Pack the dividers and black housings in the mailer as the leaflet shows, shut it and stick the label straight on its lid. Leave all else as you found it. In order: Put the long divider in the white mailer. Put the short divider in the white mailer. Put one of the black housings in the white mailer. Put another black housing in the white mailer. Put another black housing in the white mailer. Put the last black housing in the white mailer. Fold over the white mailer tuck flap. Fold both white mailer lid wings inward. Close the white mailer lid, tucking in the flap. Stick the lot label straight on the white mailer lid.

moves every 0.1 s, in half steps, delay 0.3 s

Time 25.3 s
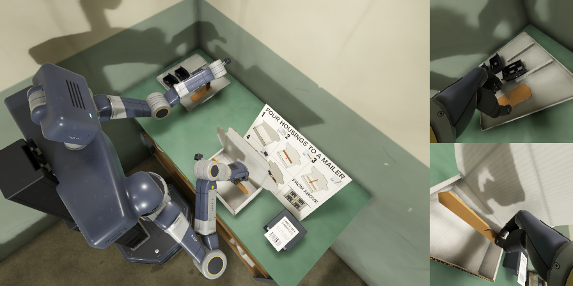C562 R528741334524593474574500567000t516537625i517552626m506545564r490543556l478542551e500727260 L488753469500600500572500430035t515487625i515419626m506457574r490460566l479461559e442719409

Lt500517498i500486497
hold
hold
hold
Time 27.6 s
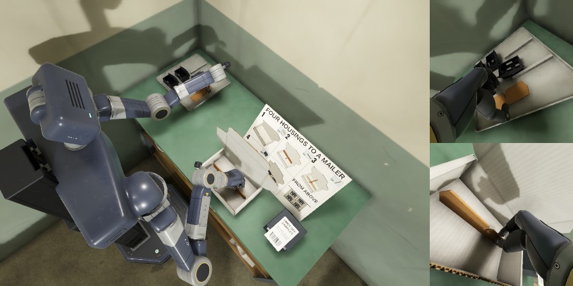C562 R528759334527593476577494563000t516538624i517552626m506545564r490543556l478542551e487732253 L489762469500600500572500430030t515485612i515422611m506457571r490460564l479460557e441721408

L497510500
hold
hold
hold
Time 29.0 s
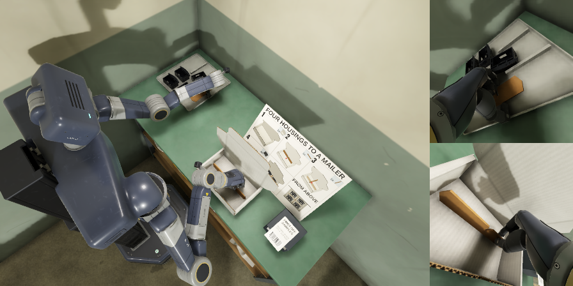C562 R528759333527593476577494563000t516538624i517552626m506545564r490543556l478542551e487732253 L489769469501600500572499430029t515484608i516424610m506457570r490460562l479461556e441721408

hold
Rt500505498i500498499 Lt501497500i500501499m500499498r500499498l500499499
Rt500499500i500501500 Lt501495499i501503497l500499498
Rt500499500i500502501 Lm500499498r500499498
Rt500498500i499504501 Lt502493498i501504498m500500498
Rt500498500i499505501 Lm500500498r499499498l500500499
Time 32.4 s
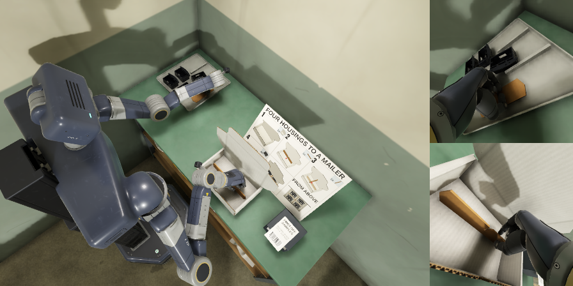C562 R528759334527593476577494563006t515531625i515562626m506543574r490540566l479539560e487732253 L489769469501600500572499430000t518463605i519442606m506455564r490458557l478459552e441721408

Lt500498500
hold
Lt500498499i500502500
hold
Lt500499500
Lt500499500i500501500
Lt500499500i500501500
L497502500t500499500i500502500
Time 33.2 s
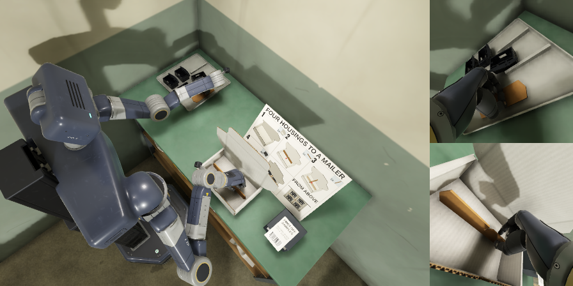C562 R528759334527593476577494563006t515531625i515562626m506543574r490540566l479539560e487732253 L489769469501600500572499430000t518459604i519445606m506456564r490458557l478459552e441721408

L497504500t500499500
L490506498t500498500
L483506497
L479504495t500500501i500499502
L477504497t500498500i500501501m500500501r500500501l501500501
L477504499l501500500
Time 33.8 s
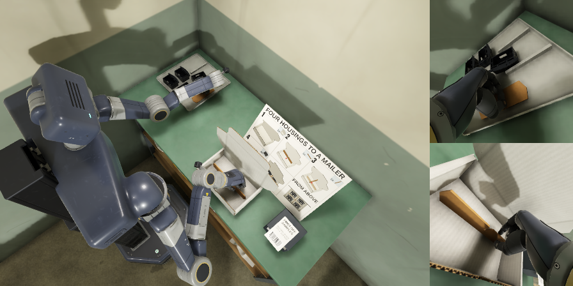C562 R528759334527593476577494563006t515531625i515562626m506543574r490540566l479539560e487732253 L488769469501600500572499430000t518459605i519447605m506456564r490458557l478459552e440723408

L476506501
L476506504m500500499r500500499
L479504507i500502499
L484504504t500497499
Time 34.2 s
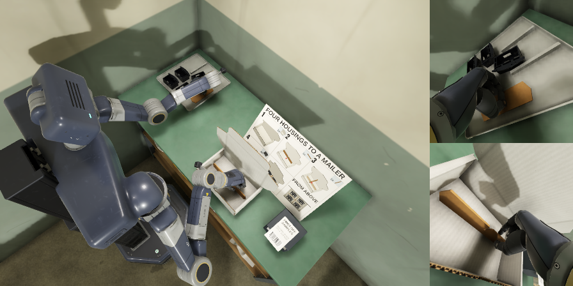C562 R528759334527593476577494563006t515531625i515562626m506543574r490540566l479539560e487732253 L484769469502600500572499430000t518459605i519447607m506456564r490458558l479459552e437727407

hold
hold
hold
L509498492
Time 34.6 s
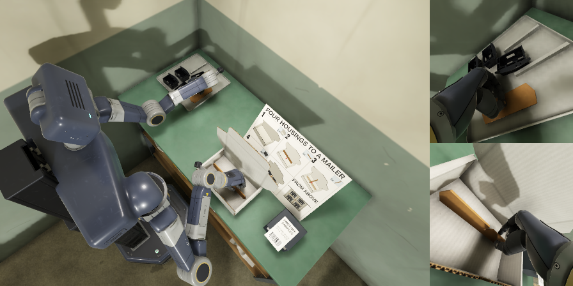C562 R528759334527593476577494563006t515531625i515562626m506543574r490540566l479539560e487732253 L481769470502600500572499430000t518458605i519447606m506456563r490458557l479459552e435729407

L520492484t500499500i500501500
L526494481m500500502r500500501l500500501
L526502481m500500503r500500502l500501502
L516510488m500500503r500501502
L503516494i500501500m500500502r500501502l501501502
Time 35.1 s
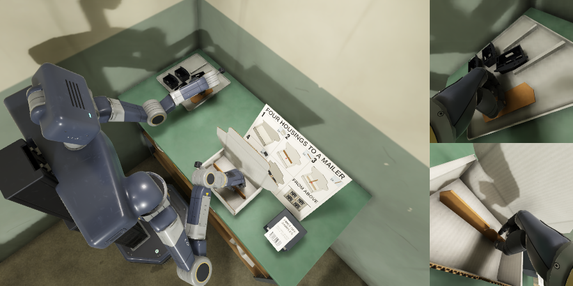C562 R528759334527593476577494563006t515531625i515562626m506543574r490540566l479539560e487732253 L485769467501600500572499430000t518459605i519447607m506456563r490458557l479459552e438727406

L499516499m500500502
L497516500t500497499i500503500m500500501
L492516500m500500499r500499498l500499499
L484516501m500500497l500499498
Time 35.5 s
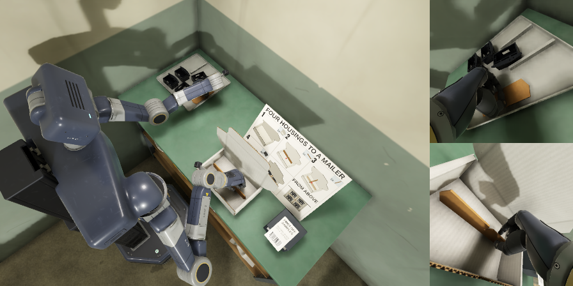C562 R528759333527593476577494563006t515531625i515562626m506543574r490540566l479539560e487731253 L488769466501600501572500430000t518459605i519447606m506456567r490459560l479460554e439725406

L479516501r500499498
L474516502m500499498r500499498l500499498
L472516502
L472516502
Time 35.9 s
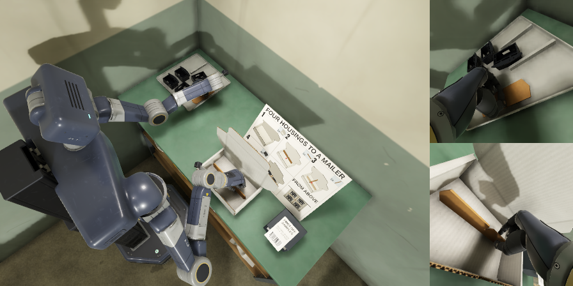C562 R528759333527593476577494563006t515531625i515562626m506543574r490540566l479539560e487732253 L487769466502600501571499430000t518459605i519448605m506456565r490458558l478459553e438727406

L477516502
hold
hold
hold
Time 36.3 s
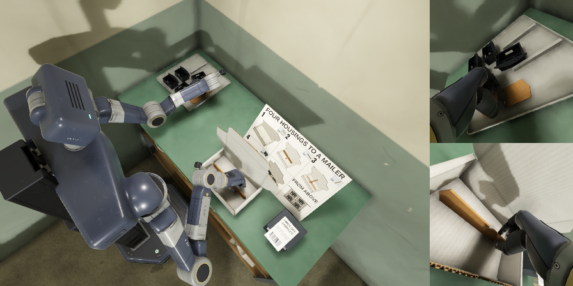C562 R528759333527593476577494563006t515531625i515562626m506543574r490540566l479539560e487732253 L483769466502600501571499430000t518459605i519448605m506455564r490457557l478458551e436730405

L487514504
L484512507
L481512509
L480512511
L480512511
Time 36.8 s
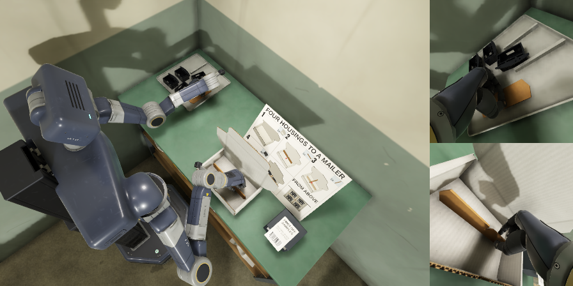C562 R528759333527593476577494563006t515531625i515562626m506543574r490540566l479539560e487732253 L483769467502600501571499430000t518459605i519448606m506455564r490457557l478458551e435730406

L481512509
hold
hold
L491512503
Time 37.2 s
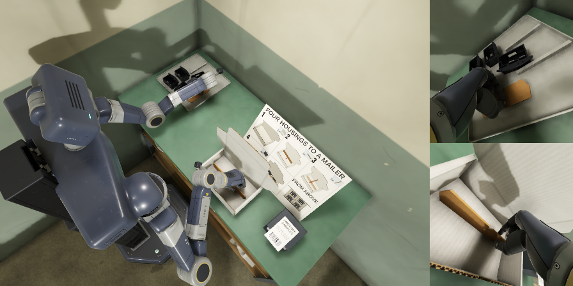C562 R528759333527593476577494563006t515531625i515562626m506543574r490540566l479539560e487732253 L480769469502600501571499430000t518459605i519448606m506455564r490457557l478458551e434731406

hold
L491510503i500501500
L493494501t499504502i499494502m500500502r500501502l500500501
L493478501t498515505i497481505m500500504r500503504l500501502
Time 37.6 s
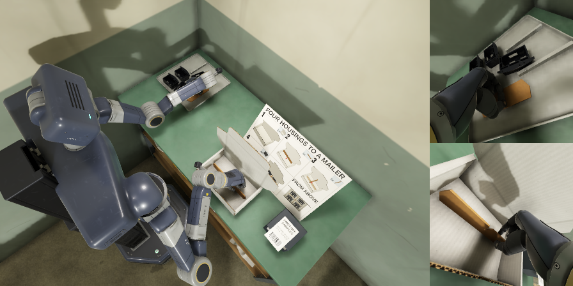C562 R528759333527593476577494563006t515531625i515562626m506543574r490540566l479539560e487732253 L480769469502600501571499430000t518459605i519448606m506455564r490457557l478458551e434731406

L496478501t497523504i496476504m500501505r500501505l501502507
Lt498522502i497479502m500501508r500501504l501502506
L504498496500504500500
L511500495500506500500r500500502l500500502
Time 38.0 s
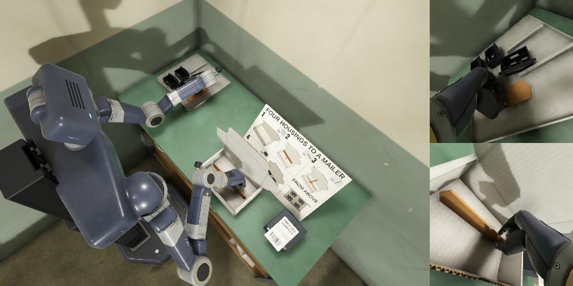C562 R528759334527593476577494563006t515531625i515562626m506543574r490540566l479539560e487732253 L479767470501600500572499430008t516469609i517435610m506455567r490459560l478459553e434731407

L516502496500508500500i500499500r500500502
L516502496500508503500r500500502l500500501
L510500496500506503500r500500502
L506500497500504500500
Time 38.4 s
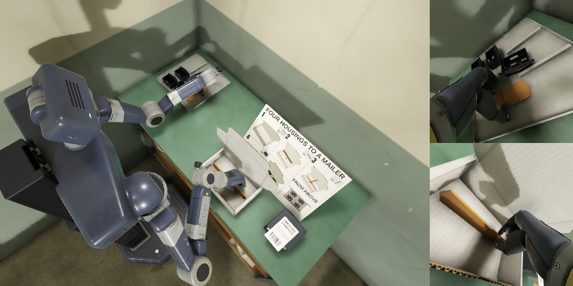C562 R528759334527593476577494563006t515531625i515562626m506543574r490540566l479539560e487732253 L481766469501600500569499428033t515486610i515420610m506456574r490460564l478461559e435730406

L503500497
hold
hold
hold
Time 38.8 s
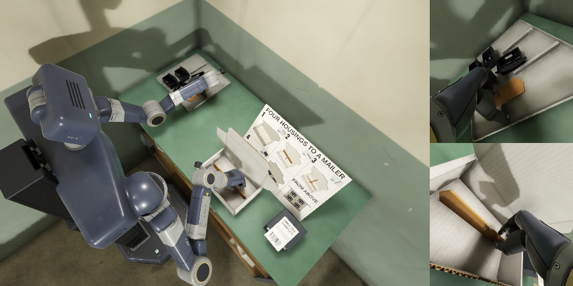C562 R528759334527593476577494563006t515531625i515562626m506543574r490540566l479539560e487732253 L484767468500600500566500425033t515486610i515420610m506456574r490460566l478461559e436729406

hold
L496502501
L494506503
L494508503
L496508501501500499500
L496506501
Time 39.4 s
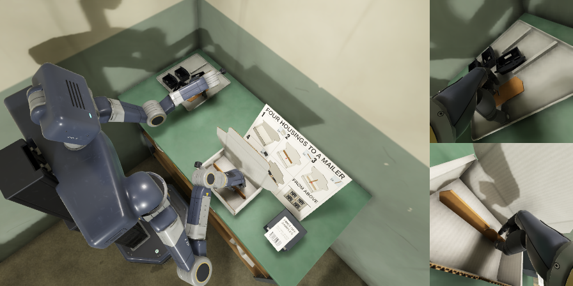C562 R528759334527593476577494563006t515531625i515562626m506543574r490540566l479539560e487732253 L484767468500600500566500425033t515486610i515420610m506456574r490460566l478461559e436729406

hold
hold
hold
L496502498t500499500i500501500
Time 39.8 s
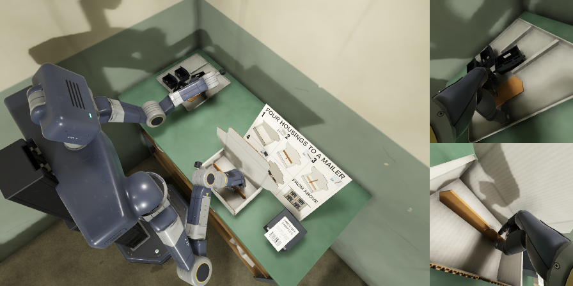C562 R528759334527593476577494563006t515531625i515562626m506543574r490540566l479539560e487732253 L483769469500600500566500425033t515486610i515420610m506456574r490460566l478461559e435730406

L497504497t500497500i500504499m500500498r500500499l501500499
L497506497t500495500i500505499m500500497r500500497l501500497
L497508500499500501500m500500497
Lt500497499i500502499m500500497r500500497l500500497
Lm500500497r500500497
Lt502496497i501503497m500500497l500500498
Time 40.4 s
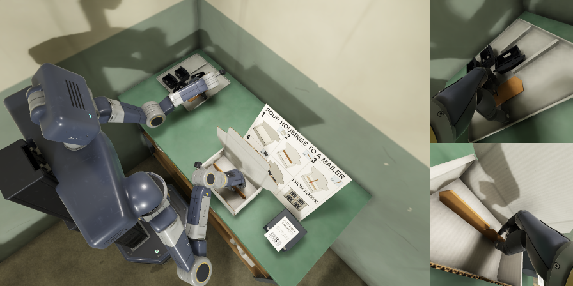C562 R528759333527593476577494563006t515531625i515562626m506543574r490540566l479539560e487732253 L483769468500600500566500425029t515484609i516424609m506456571r490460564l479461557e435730406

Lt501498498i500501498m500500497r500500497l500499498
Lt501496499i500503499m500500497r500499498
Li500504500l500499498
Lr499499499
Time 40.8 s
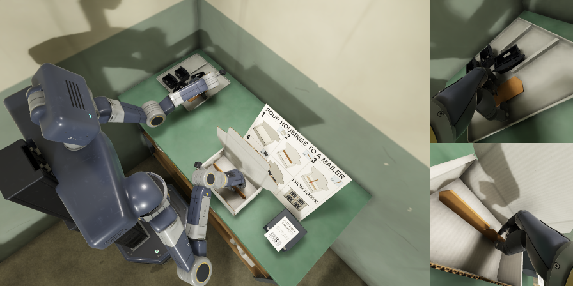C562 R528759334527593476577494563006t515531625i515562626m506543574r490540566l479539560e487732253 L483770468500600500566500425025t516481607i516426607m506456568r490460560l479460555e435730406

Lr499499499
Lt500496499
hold
hold
R497480500t500499500i500501500 L497494497
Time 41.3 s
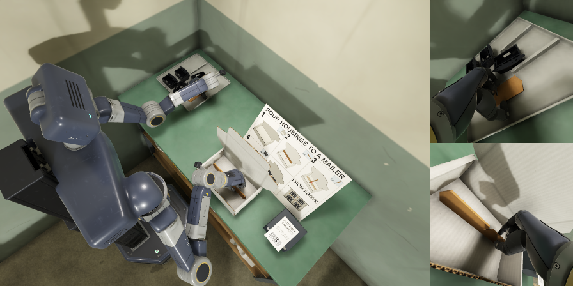C562 R528759334527593476577494563006t515531625i515562626m506543574r490540566l479539560e487732253 L483770468500600500566500425024t516481607i516426607m506456565r490458558l478459552e435730406

R497456500 L499482496
R496434498 L503460494
R494424497499498501500 L506444489501500499500
R488430490496488507500 L506438478509502489500i501505499m500499499r500499499
R479442484490476512500 L508438465516502476500
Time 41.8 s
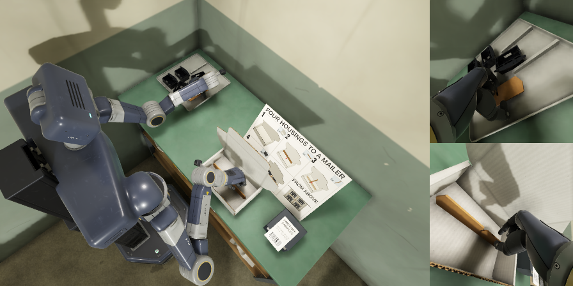C562 R528750334527593476577494563008t515530625i515562626m506543574r490540566l479539560e491731256 L483765468500600500566500425024t516480607i516426608m506456565r490458558l478459552e436729406

R472454477485464517500 L505440453521504464500
R467462476482456522500e523458478 L506444448521504455500
R465468478480452522500e528438471 L504448449515504449500
R465472481478452521500e530424471 L506448451507504446500
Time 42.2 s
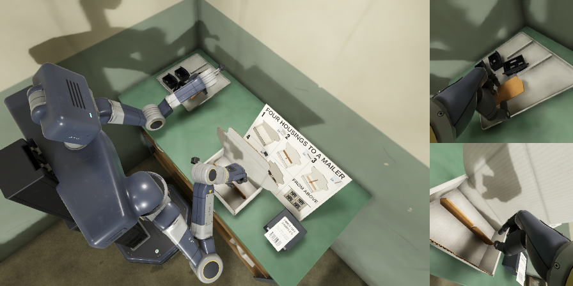C562 R524737330523594474565505576008t515530625i515563626m506543574r490540566l479539560e497726256 L486752461517598511565497424025t516480607i517427608m506455564r490457557l478459552e433735401

R465472489481452518500e529416472 L504452449500504445500
R462472498484450515500e527432488 L503458445493504446500
R459472506491448508500e518464499 L503464428490506449500
R459470514499446501500 L504470411491506450500
